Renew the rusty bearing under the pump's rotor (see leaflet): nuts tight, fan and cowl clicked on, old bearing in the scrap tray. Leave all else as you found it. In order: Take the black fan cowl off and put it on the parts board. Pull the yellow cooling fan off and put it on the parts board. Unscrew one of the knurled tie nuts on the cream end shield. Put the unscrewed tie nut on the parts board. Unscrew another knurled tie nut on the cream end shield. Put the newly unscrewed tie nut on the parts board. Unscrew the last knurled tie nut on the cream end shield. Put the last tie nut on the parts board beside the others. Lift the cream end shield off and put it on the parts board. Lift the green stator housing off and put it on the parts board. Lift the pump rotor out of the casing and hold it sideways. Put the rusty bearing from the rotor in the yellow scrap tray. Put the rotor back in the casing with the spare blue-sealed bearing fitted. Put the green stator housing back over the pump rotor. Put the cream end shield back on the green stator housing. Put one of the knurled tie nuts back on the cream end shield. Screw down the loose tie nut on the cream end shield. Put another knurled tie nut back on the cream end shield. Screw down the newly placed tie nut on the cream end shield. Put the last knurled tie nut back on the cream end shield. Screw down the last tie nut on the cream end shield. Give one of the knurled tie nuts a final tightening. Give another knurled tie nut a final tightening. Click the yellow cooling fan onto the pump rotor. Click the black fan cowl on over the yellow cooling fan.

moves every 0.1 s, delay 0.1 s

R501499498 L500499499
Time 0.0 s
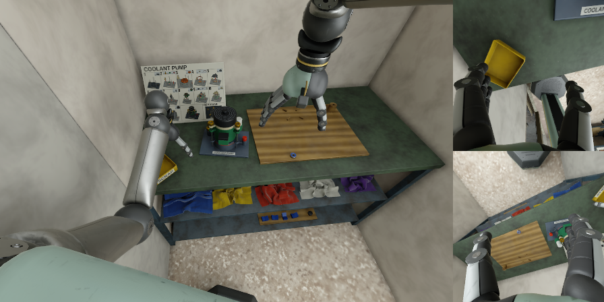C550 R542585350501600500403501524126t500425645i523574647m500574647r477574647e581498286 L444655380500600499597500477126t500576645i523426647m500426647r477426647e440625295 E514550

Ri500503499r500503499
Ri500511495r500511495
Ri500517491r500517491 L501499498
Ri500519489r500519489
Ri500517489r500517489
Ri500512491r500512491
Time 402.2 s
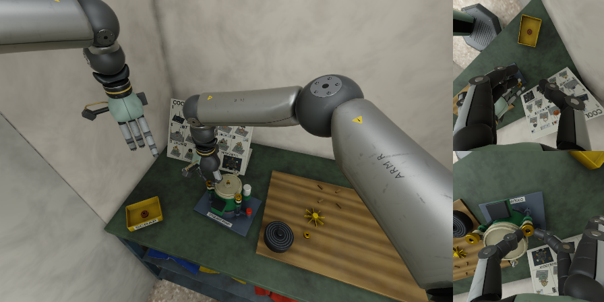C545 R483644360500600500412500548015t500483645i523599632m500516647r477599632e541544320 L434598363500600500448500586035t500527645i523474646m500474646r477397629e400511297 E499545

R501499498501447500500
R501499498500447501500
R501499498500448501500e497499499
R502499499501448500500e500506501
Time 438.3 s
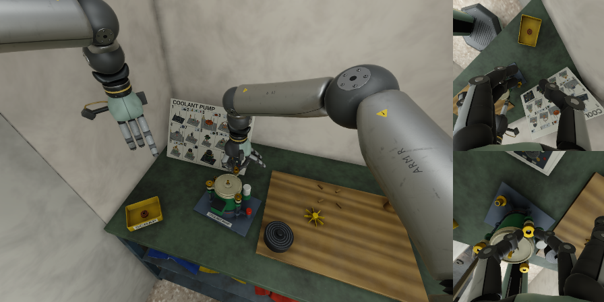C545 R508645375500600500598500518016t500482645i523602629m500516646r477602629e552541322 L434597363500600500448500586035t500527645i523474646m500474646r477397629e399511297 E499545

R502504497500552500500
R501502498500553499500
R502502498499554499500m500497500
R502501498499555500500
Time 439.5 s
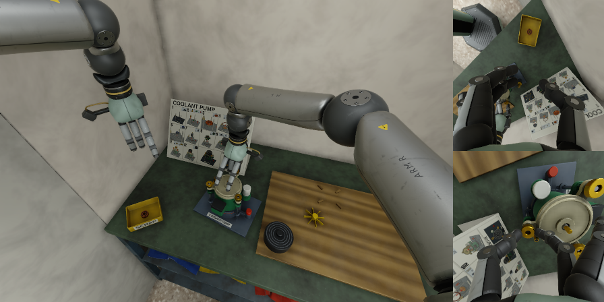C545 R508647375500600501444500417019t500480646i523602629m500517648r477602629e556552323 L434598363500600500448500586035t500527645i523474646m500474646r477397629e399511297 E499545

R501500497499554500500t500505499e495500500
R501500497499553500500t500506498m500495498e496504500
R501500497499553500500e496503501
R501500497500553500500t500507498m500494498e495501500
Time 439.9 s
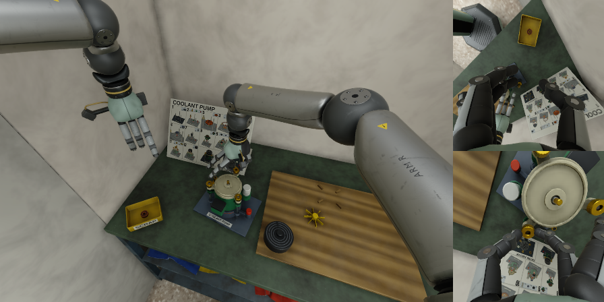C545 R508646375500600500401500483019t500481646i523602629m500517647r477602629e555551322 L434597362500600500448500586035t500527645i523474646m500474646r477397629e399510297 E499545

R500500497500553500500e495503500 Le503500503
R500500497499553500500e495504501
R500500497499554500500m500493497e495502500
R500500498500554500500t500507498
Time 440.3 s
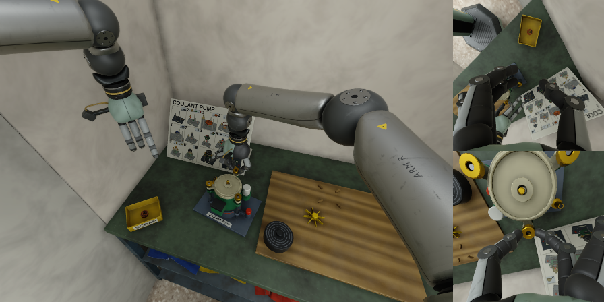C545 R508646376500600500419500558019t500481645i523602629m500518647r477602629e555551323 L434598362500600500448500586035t500527645i523474646m500474646r477397629e399511297 E499545

R500500498500554500500m500492497e497502500
R500500498500553500500e496502500
R500500498500553500500m500491497e496503501
R500499499500551500500
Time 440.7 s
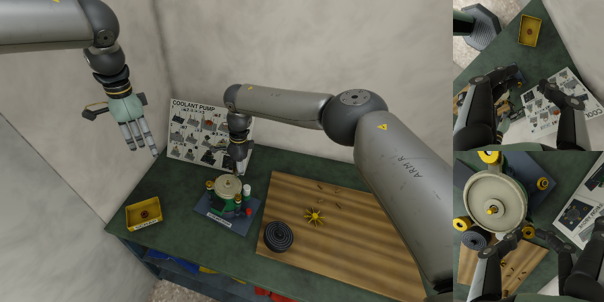C545 R508647375500600500486500599019t500482645i523602629m500518647r477602629e555552323 L434598363500600500448500586035t500527645i523474646m500474646r477397629e399511297 E499545

R500495499500533500500m500490497
R500491499500512500500
R500491499m500490497
R501496498500500500500t500503499m500495499
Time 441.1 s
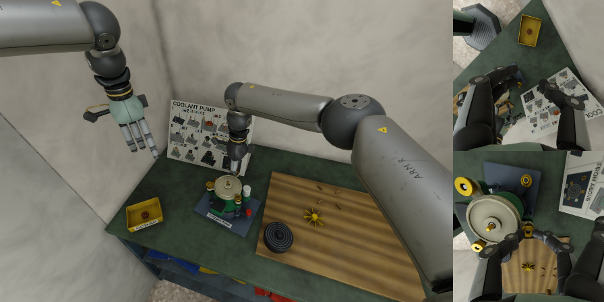C545 R508646376500600500525500597008t500486644i523602629m500512645r477602629e555554322 L434599363500600500448500586035t500527645i523474646m500474646r477397629e399511297 E499545

Rt500497501m500504502
Rt500495501m500506502
R502499498m500506502
Rm500504501
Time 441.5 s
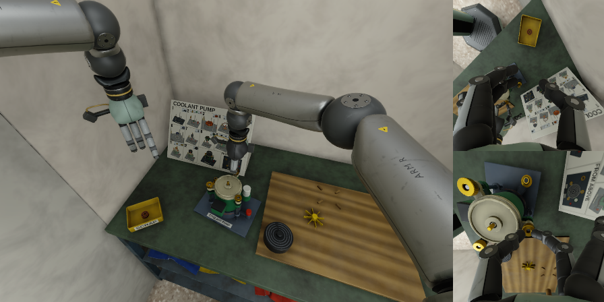C545 R508645375500600500525500597011t500485644i523602629m500513646r477602629e555554323 L434599363500600500448500586035t500527645i523474646m500474646r477397629e399511297 E499545

R502499498500490500500
R501499498500470500500
R500499498501455501500
R500499499501450501500
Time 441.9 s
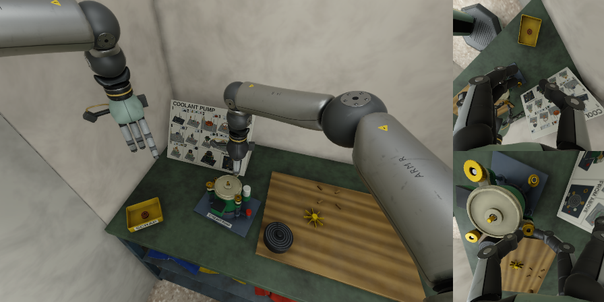C545 R508645375500600500495500600015t500483645i523602629m500516647r477602629e555553323 L434599363500600500448500586035t500527645i523474646m500474646r477397629e399511297 E499545

R501499498500449500500e492489500
R500499498500448500500
R500499498500449501500
R501499498501449501500e494488499
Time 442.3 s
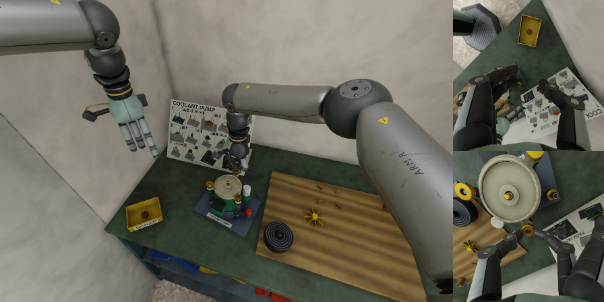C545 R508645375500600500427500568015t500483645i523602629m500516647r477602629e554547322 L434598363500600500448500586035t500527645i523474646m500474646r477397629e399511297 E499545

R501499498501449500500
R501500497500448500500
R501500498500448501500e495498499
R501499499501448501500e499502500
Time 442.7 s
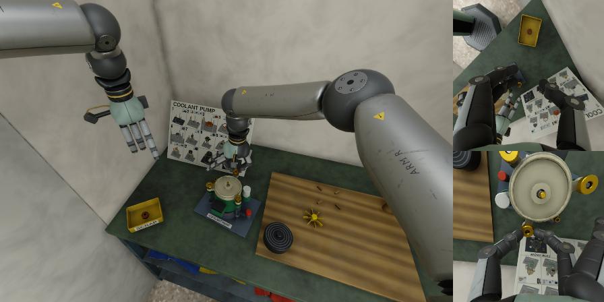C545 R508646375500600500400500497016t500482645i523602629m500516647r477602629e552543322 L434600363500600500448500586035t500527645i523474646m500474646r477397629e399512297 E499545

R502499498501449500500e498503500
R502498498500449500500e496502500
R501499498500449500500e496502500
R501499498500449501500e497501500
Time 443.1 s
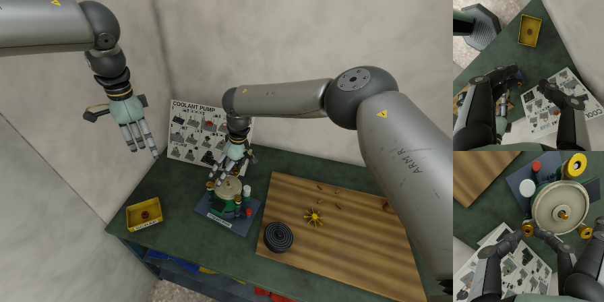C545 R508645375500600500431500428016t500482645i523602629m500516647r477602629e553542322 L434599363500600500448500586035t500527645i523474646m500474646r477397629e399511297 E499545

R501500498500448501500e497502500
R501499499501448500500e497502500
R502499499501448500500e497502500
R502499498501448501500e497502500
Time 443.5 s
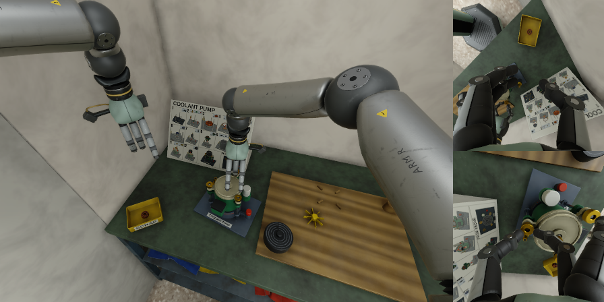C545 R508645375500600500501500400016t500482645i523602629m500516647r477602629e553541322 L434599363500600500448500586035t500527645i523474646m500474646r477397629e399511297 E499545

R502499498500449501500e497503500
R502499499501449500500e498505501
R501500499501449500500e498506501
R501500499500449500500
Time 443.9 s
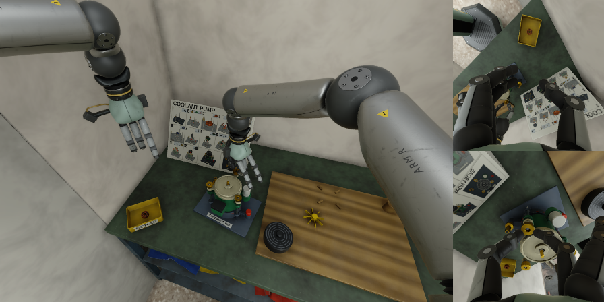C545 R508646375500600500571500429016t500482645i523602629m500516647r477602629e553542322 L434599363500600500448500586035t500527645i523474646m500474646r477397629e399512297 E499545

R501502498500458500500e496504500
R501505499501479501500
R502509498500504500500
R501505498500529500500
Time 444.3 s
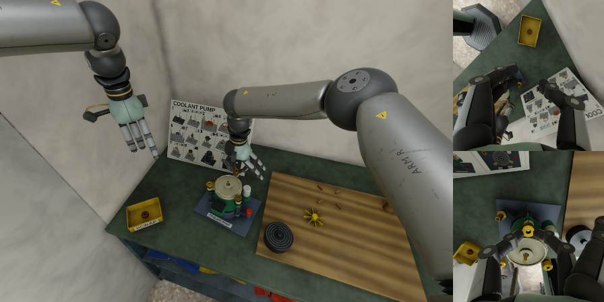C545 R509647375500600500595500469016t500482645i523602629m500516646r477602629e553542322 L434599363500600500448500586035t500527645i523474646m500474646r477397629e399511297 E499545

R501504498500546500500
R501504499499552500500
R502503498499553500500t500500501
R502503498499552500500e500513500
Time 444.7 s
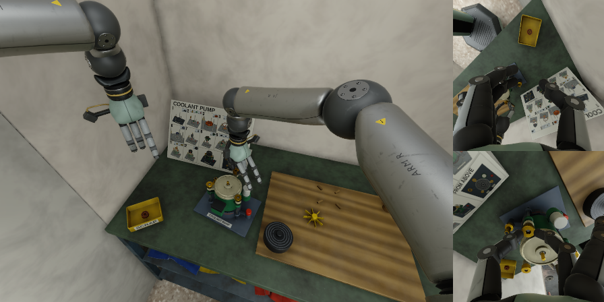C545 R508647376500600500556500417017t500482644i523602629m500517646r477602629e554547323 L434599363500600500448500586035t500527645i523474646m500474646r477397629e399511298 E499545

R502503498499553499500
R502503498499554499500
R502503497500553500500e499509501
R502503497500552500500m500498500e497503500 Le503500503
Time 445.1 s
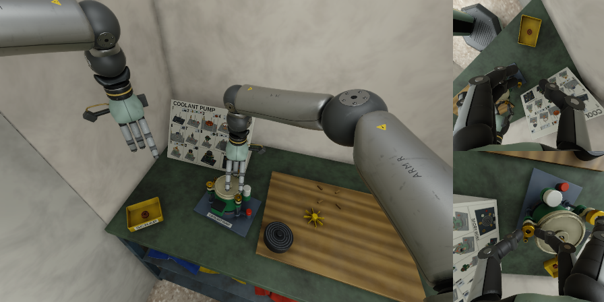C545 R508647376500600500482500402017t500482645i523602629m500517647r477602629e555552323 L434599363500600500448500586035t500527645i523474646m500474646r477397629e400512298 E499545

R502504497499553500500
R502503497499553500500e495505501
R502503497499553500500t500501500e493500500 Le503501502
R502503497499552499500
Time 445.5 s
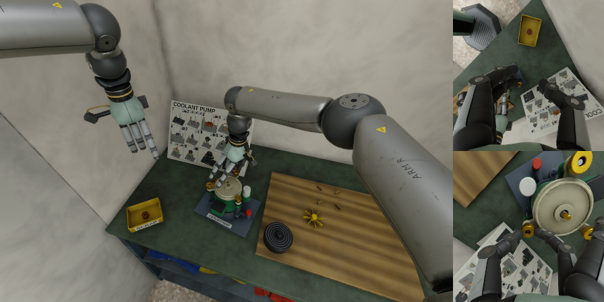C545 R508649376500600501418500443018t500482645i523602629m500517647r477602629e556554323 L434600363500600500448500586035t500527645i523474646m500474646r477397629e399512298 E499545

R502503497499553500500m500497500e496505501
R501503497499554500500e494501500
R501503496499553500500e495503500
R501503497499553500500t500502500e495505500
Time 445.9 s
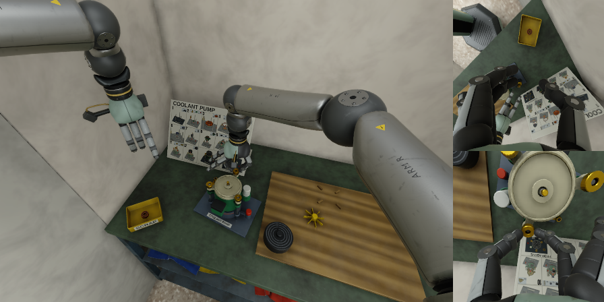C545 R508647376500600501401500517018t500482645i523602629m500517647r477602629e555552323 L434599363500600500448500586035t500527645i523474646m500474646r477397629e399511297 E499545

R501503497499553500500m500496499e496506500
R501503497500552500500e498504499
R501503497500552500500e497502501
R500503497499553500500m500495498e495503501
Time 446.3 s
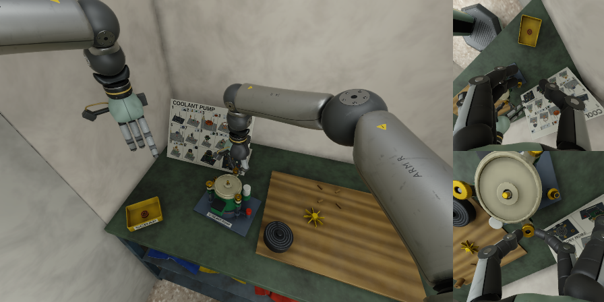C545 R508647376500600501441500581018t500482645i523602629m500517647r477602629e555552323 L434598363500600500448500586035t500527645i523474646m500474646r477397629e399512297 E499545

R500503497499553500500t500502499e496505500 Le503501503
R500502497500553500500
R501500498500543500500
R501495498500523500500t500503499
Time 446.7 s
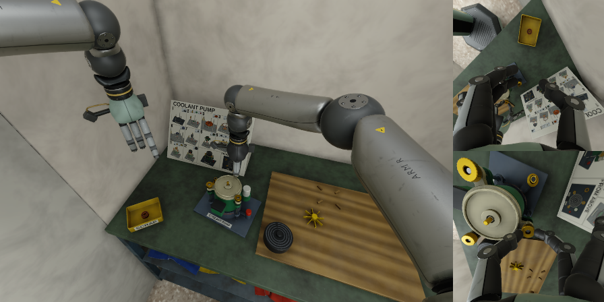C545 R508648376500600500514500599018t500482645i523602629m500517647r477602629e555554323 L434599363500600500448500586035t500527645i523474646m500474646r477397629e399511297 E499545

R500493498m500494498
R500494498
Rt500499500m500501500
Rm500503501
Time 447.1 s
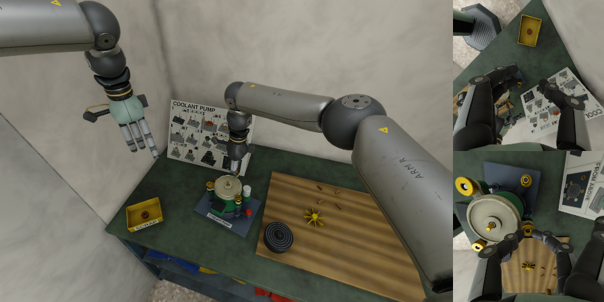C545 R508646375500600500525500597010t500484644i523602629m500512645r477602629e556554323 L434599362500600500448500586035t500527645i523474646m500474646r477397629e399511297 E499545

R502499498
R502499498500491500500m500503501
R501499498500471501500
R500499498500455501500e494491500
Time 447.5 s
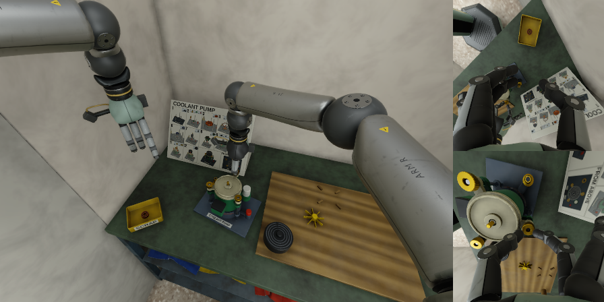C545 R508646375500600500514500599015t500483645i523602629m500515646r477602629e556554323 L434599363500600500448500586035t500527645i523474646m500474646r477397629e399511297 E499545

R500499498500450501500
R500499498501451500500
R500499498501450500500e493488500
R501500498500450501500
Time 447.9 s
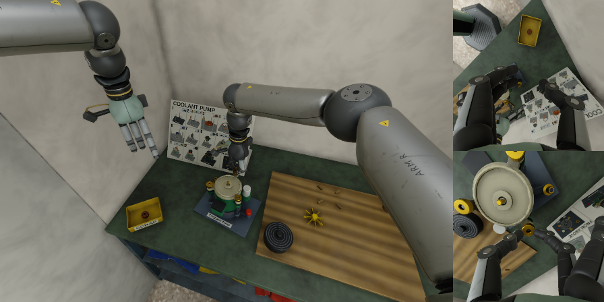C545 R508646375500600500443500582016t500483645i523602629m500516646r477602629e555549323 L434599363500600500448500586035t500527645i523474646m500474646r477397629e399511297 E499545

R501499498500450501500
R501499498501450501500e490487498
R501499498501449500500e493492499
R501499498501449500500
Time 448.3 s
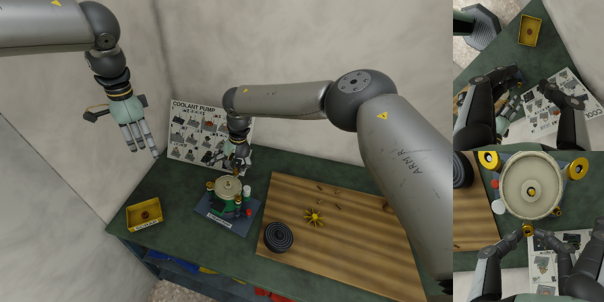C545 R508646375500600500402500521016t500483645i523602629m500516646r477602629e553543322 L434599363500600500448500586035t500527645i523474646m500474646r477397629e399511297 E499545

R501500498500450501500e496502500
R501499498500450501500e497504500
R502499498501450500500e497504500
R501499498501450500500e496502500
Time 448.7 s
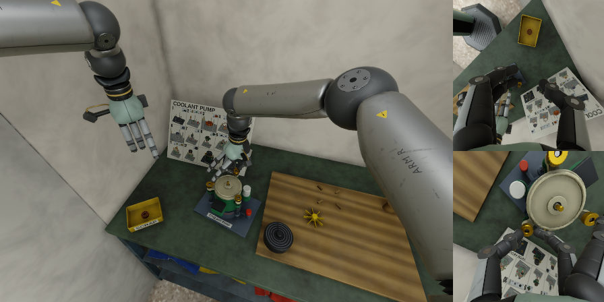C545 R508646375500600500415500448016t500483645i523602629m500516646r477602629e553542322 L434599363500600500448500586035t500527645i523474646m500474646r477397629e399511297 E499545

R501499498500450501500e496502500
R501499499500450501500e496502500
R502499499501450500500e496502500
R502499499501450500500e496502500
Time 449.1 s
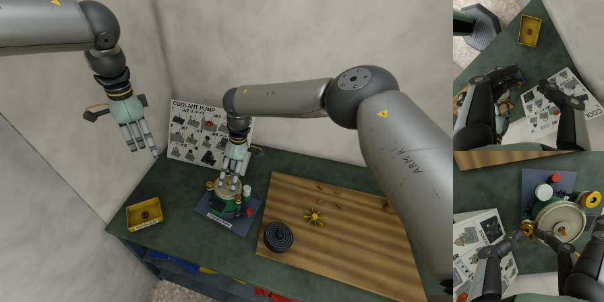C545 R508645375500600500474499403016t500483645i523602629m500516646r477602629e553541322 L434599363500600500448500586035t500527645i523474646m500474646r477397629e399511297 E499545

R502500498501449501500e497502500
R501500498501449501500e497503500
R502499498501450500500e498506501
R502501498500460500500
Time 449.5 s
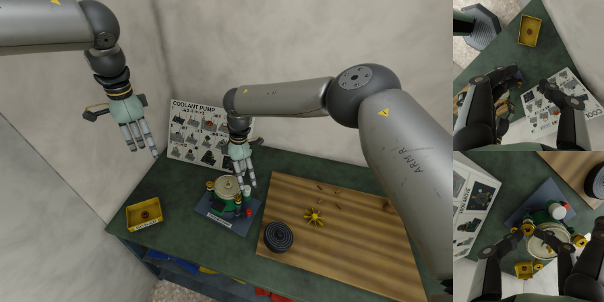C545 R508645375500600500548500412016t500483645i523602629m500516646r477602629e553541322 L434599363500600500448500586035t500527645i523474646m500474646r477397629e399511297 E499545

R501507499500479500500
R501509498500504500500
R501504498500529500500
R502503498500545500500m500499500
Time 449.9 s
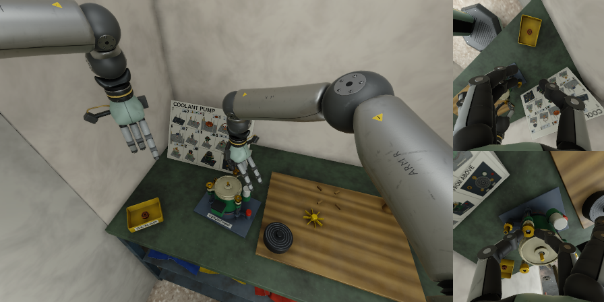C545 R508648375500600500562500422017t500482644i523602629m500517646r477602629e552544322 L434600363500600500448500586035t500527645i523474646m500474646r477397629e399512298 E499545

R502503498499551500500t500500501
R502503498499551500500
R502503498499552499500m500498500e498513501
R502502497499552499500
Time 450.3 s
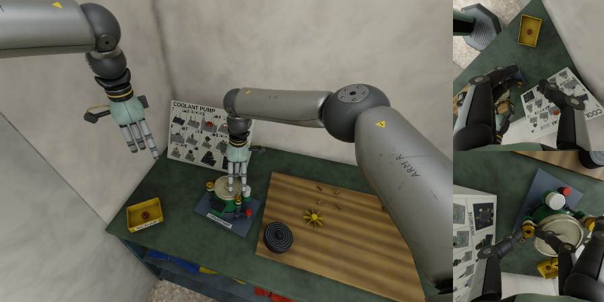C545 R508648375499600501493500400017t500482645i523602629m500517647r477602629e555549323 L434600363500600500448500586035t500527645i523474646m500474646r477397629e399511298 E499545

R502502497499552499500m500497500
R503503497499552500500t500500501e498511501
R503503497499551500500
R502503497499551500500e495503501
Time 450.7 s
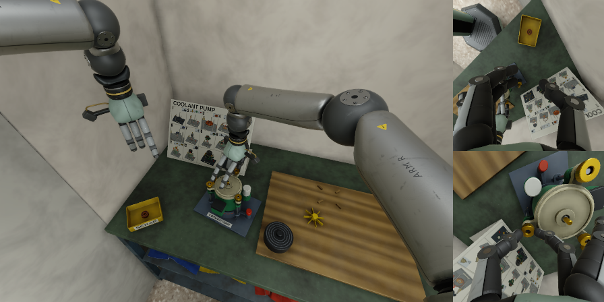C545 R508648375500600501426500433018t500482645i523602629m500517647r477602629e555553323 L434599363500600500448500586035t500527645i523474646m500474646r477397629e400512297 E499545

R502502497499551500500t500501500m500497499e496501500
R501502497499552500500e496504500
R501502497499552500500t500502500m500496499e496505500
R501502497499551500500e495502500
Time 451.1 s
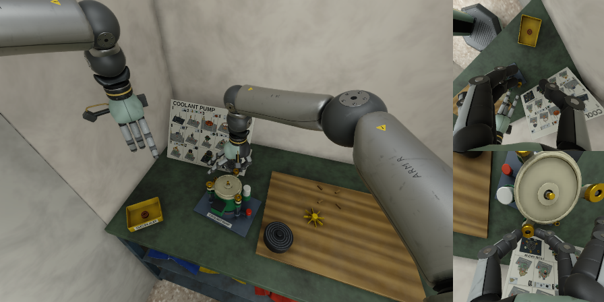C545 R508647376500600500400500502018t500481646i523602629m500517647r477602629e555552323 L434599363500600500448500586035t500527645i523474646m500474646r477397629e399511297 E499545

R501502497499551500500t500503499e495503501
R501502497499551500500m500496499e496504499
R501502497499552500500e496504501
R501502497500552500500t500503499e498504501
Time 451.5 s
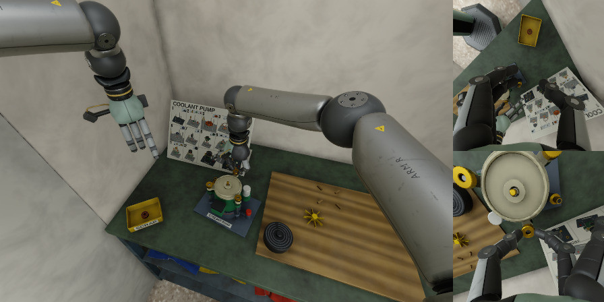C545 R508648376500600500429500570018t500481645i523602629m500517647r477602629e555553323 L434599363500600500448500586035t500527645i523474646m500474646r477397629e399511297 E499545

R500501497500551499500m500495498e497503500
R501501497499551500500e497506500
R501501497499551500500t500504499
R501499498500542500500m500494498
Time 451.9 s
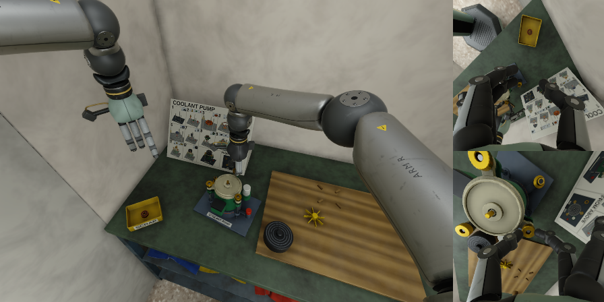C545 R508647376500600500497500600018t500482645i523602629m500517647r477602629e555553323 L434599363500600500448500586035t500527645i523474646m500474646r477397629e399512297 E499545

R501495498500522500500
R501492498500507500500
Rm500494498
R501497498t500499500m500499500
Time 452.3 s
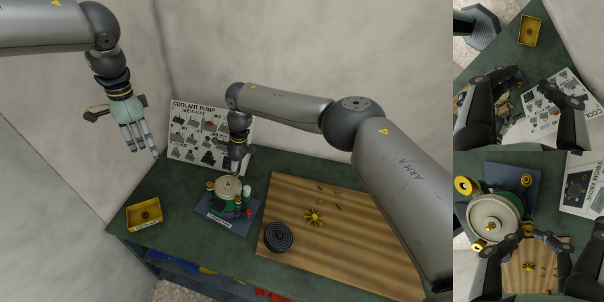C545 R508646375500600500525500597011t500484645i523602629m500513645r477602629e556555322 L434599363500600500448500586035t500527645i523474646m500474646r477397629e399511297 E499545

Rm500503501
hold
R501499499500491500500t500498500m500503501e494497500
R500499499500471500500m500502501
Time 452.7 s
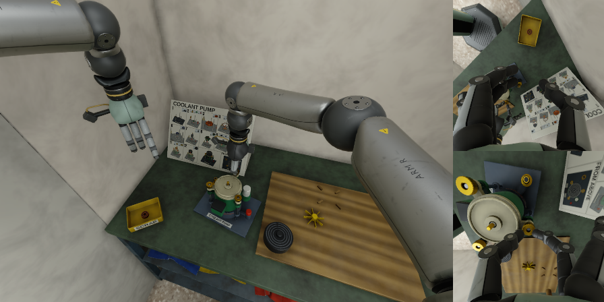C545 R508646375500600500524500597013t500483645i523602629m500514646r477602629e556555323 L434599363500600500448500586035t500527645i523474646m500474646r477397629e399511297 E499545

R500499498501456500500
R500498498501451501500e496490500
R501499498500451501500
R501499498500451501500
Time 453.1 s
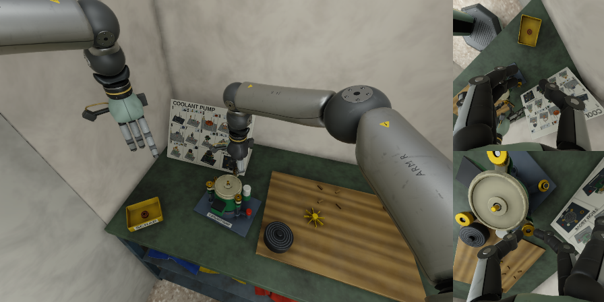C545 R508645375500600500461500592016t500482645i523602629m500516647r477602629e555550323 L434599363500600500448500586035t500527645i523474646m500474646r477397629e399511297 E499545

R501500498500451500500e492489500
R500499498501451500500
R500499498501450501500
R501500498500451501500
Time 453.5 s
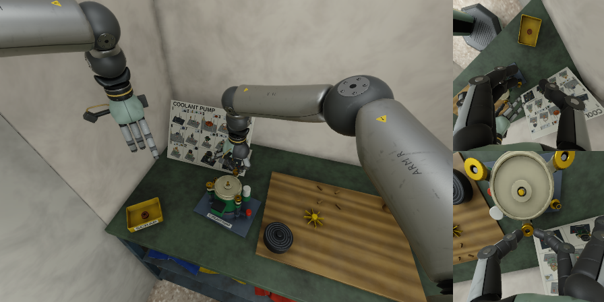C545 R508646375500600500409500541016t500482645i523602629m500516647r477602629e553545322 L434599363500600500448500586035t500527645i523474646m500474646r477397629e399511297 E499545

R502499498500451500500
R501499498501451500500e494497499
R501499498501451501500e498502500
R502499498500451501500e497502500
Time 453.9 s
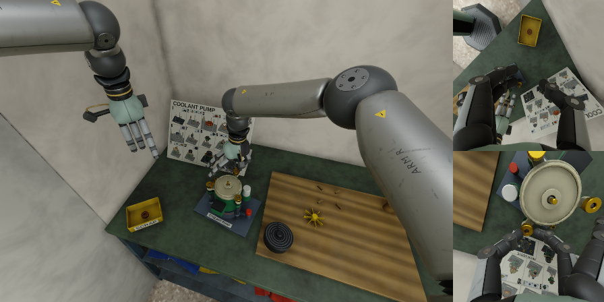C545 R508646375500600500405500468016t500482645i523602629m500516647r477602629e552541322 L434599363500600500448500586035t500527645i523474646m500474646r477397629e399511297 E499545

R502499498501450500500e496502500
R501500498501450500500e496503500
R502502498500460500500e498507501
R501506499500480500500
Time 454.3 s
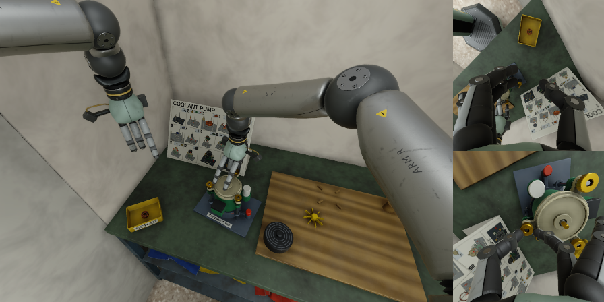C545 R508646375500600500451500413016t500482645i523602629m500516647r477602629e552541322 L434599363500600500448500586035t500527645i523474646m500474646r477397629e399511297 E499545

R501508499500504500500
R501505498500528500500
R501503497500544500500t500500501
R502503497499550500500
